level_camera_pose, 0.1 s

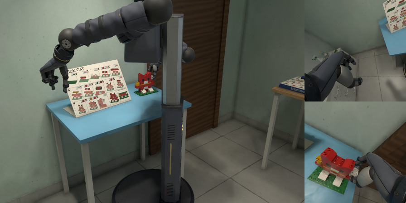R -7 612 1942, -17 98 -10, -55 -1 84, 23, tips 15 27 124, 24 65 125, 6 66 125, -10 43 56, -22 42 51. L -361 349 968, 0 100 0, 88 0 -48, 31, tips 15 -15 124, 15 -78 125, 6 -43 74, -10 -40 66, -21 -40 59. Base. Camera 722, 0 39 92, 100 1 0
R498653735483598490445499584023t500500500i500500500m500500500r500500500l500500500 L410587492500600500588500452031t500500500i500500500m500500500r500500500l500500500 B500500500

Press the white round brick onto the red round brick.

R498653736483598490445499584008t505535485i497482493m499484493
